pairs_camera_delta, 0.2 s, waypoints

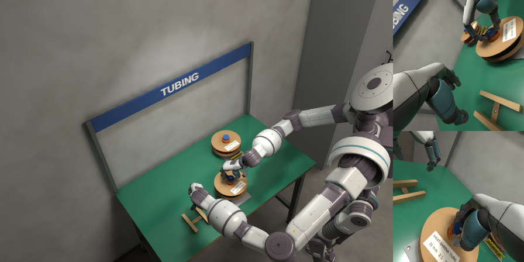R 201 282 1985, 6 71 70, -88 -29 37, 33, tips 23 30 153, 34 80 154, 9 86 155. L -22 382 1852, -29 63 72, 2 75 -66, 72, tips 22 -12 153, 34 -104 154, 9 -104 154. Base. Camera 1746, -7 -71 -70

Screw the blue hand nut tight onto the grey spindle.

R: position x=+3 y=-2 z=+3 rotation rx=+0.5 ry=+0.9 rz=+0.4 grip=-16 thumb thumb_x=+3 thumb_y=+25 thumb_z=-6 index index_x=-2 index_y=-11 index_z=-3 middle middle_x=+0 middle_y=-17 middle_z=-6 | L: position x=+1 y=-1 z=+0 grip=-1 thumb thumb_x=-1 thumb_y=+0 thumb_z=+0 index index_x=+0 index_y=+0 index_z=+0 middle middle_x=+0 middle_y=+0 middle_z=+0 | base forward=+0 left=+0 turn_left=+0.0
